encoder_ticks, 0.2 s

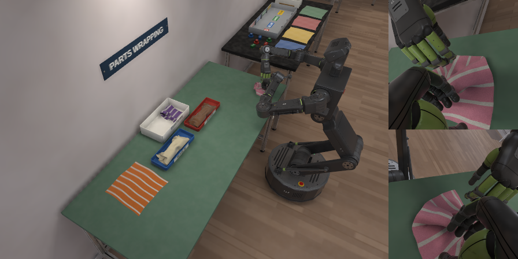R joints 71 32 -60 76 106 -100 -80, 478 -138 70, 1 -1 -100, -57 82 -1, 31, tips 15 24 124, 21 70 125, 4 70 125, -13 70 121, -28 73 109. L joints 73 28 -75 121 54 -76 45, 404 -20 69, 0 0 -100, -71 71 0, 31, tips 15 -24 124, 21 -70 125, 4 -69 125, -12 -71 122, -28 -73 109. Torso joints 345. Base. Camera -4 1684 1407, 37 -58 -73, -85 -53 -1
2859,2411,1361,2913,3256,914,1139,31,15,24,124,21,70,125,4,70,125,-13,70,121,-28,73,109,2876,2366,1192,3423,2664,1178,2559,31,15,-24,124,21,-70,125,4,-69,125,-12,-71,122,-28,-73,109,345,0,0,2048

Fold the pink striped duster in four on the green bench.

2842,2412,1349,2916,3248,936,1129,31,15,24,124,21,70,125,4,70,125,-13,70,121,-28,72,109,2855,2352,1174,3415,2629,1188,2566,31,15,-23,124,21,-70,125,4,-69,125,-12,-70,122,-27,-73,109,344,0,0,2048
